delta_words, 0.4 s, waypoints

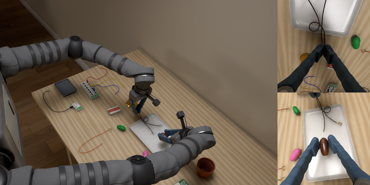R 163 953 707, -43 70 56, 80 0 61, 22. L 37 964 857, -9 99 11, -79 0 -62, 0. Camera 1830, 3 70 71, 100 -5 0

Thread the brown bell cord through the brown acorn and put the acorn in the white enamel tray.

R left 4 up 51 away 4 tipaway 5 cw 1 tipleft 4 close 21 L right 3 up 58 near 2 tipnear 4 cw 5 tipright 3
